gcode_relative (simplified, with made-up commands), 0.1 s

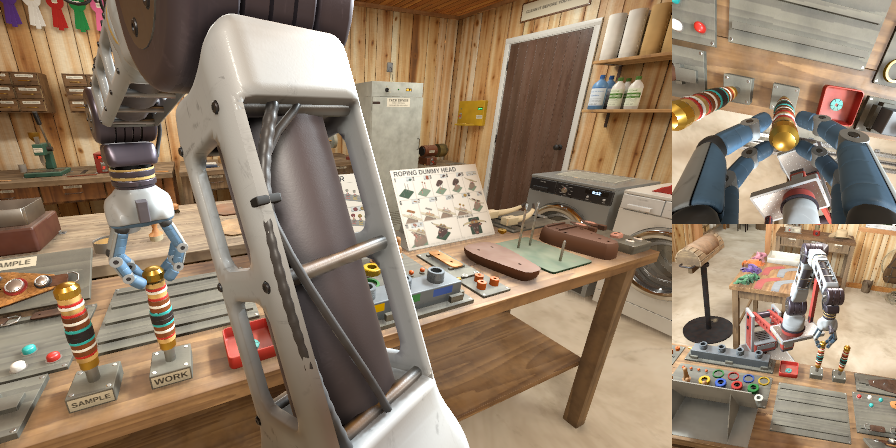R 818 -134 212, 0 0 -100, -36 -93 0, 25, tips 18 -20 147, 18 20 147, -18 21 147, -18 -21 147. Base. Camera 291 112 468, 51 -80 -33, -84 -54 0

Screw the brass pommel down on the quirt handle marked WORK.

G91 G1 X0.0 Y0.1 Z0.7 A0.0 B0.1 C12.7 S24.8
